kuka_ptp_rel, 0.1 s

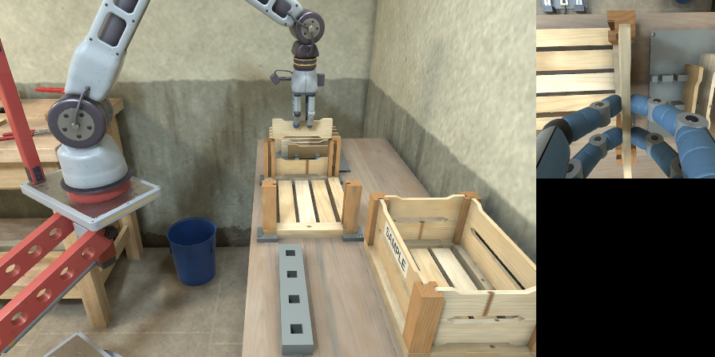R joints 44 26 97 4 56 -80, 709 -379 185, 4 3 -100, 83 56 5, 3, tips 18 -9 146, 18 10 146, -18 10 146, -18 -9 146. Torso joints 377. Base. Camera -168 -869 522, 73 51 -46, 57 -82 -1

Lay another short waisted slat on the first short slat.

PTP_REL {A1 0.01, A2 0.22, A3 0.04, A4 0.00, A5 -0.22, A6 -0.27}
GRIP(0.0)
